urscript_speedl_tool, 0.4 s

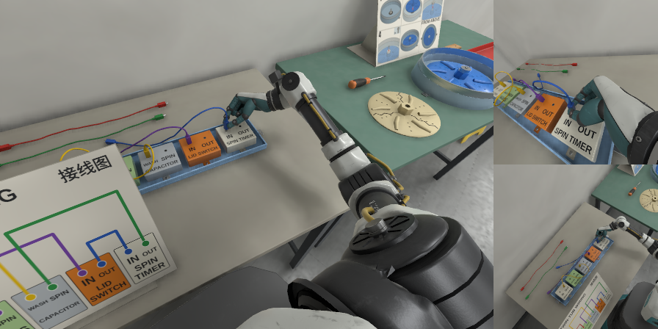R -39 490 529, -65 59 -48, -60 0 80, 1, tips 17 36 124, 16 58 126, 7 45 62, -11 43 56, -22 42 51. Base. Camera 557, 2 80 60, 100 -3 0

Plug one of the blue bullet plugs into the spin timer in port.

speedl(in_tool([-0.004, -0.006, 0.009, 0.12, -0.06, -0.10]), a=5)
rq_move(255)
set_thumb([0.003, 0.019, -0.011])
set_index([0.005, -0.019, -0.015])
set_middle([0.000, 0.000, 0.000])
set_ring([0.000, 0.000, 0.000])
set_little([0.000, 0.000, 0.000])
set_base([0.000, 0.000, 0.000])
